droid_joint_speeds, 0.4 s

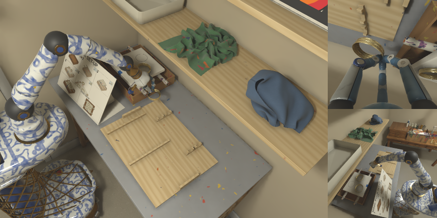R joints 4 35 -8 95 -7 18 -72, 673 -137 153, 50 -20 -84, 37 93 -1, 0, tips 0 -8 146, 5 4 145, -6 4 145. Torso joints 581. Base. Camera 52 -883 1185, 44 45 -78, 77 -63 8

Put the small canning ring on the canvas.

[-0.22, 0.14, 0.16, -0.30, -0.07, 0.14, -0.01, 1.00, 0.000, 0.000, 0.000, 0.000, 0.000, 0.000, 0.000, 0.000, 0.000, 0.000, 0.000, 0.000, 0.000]
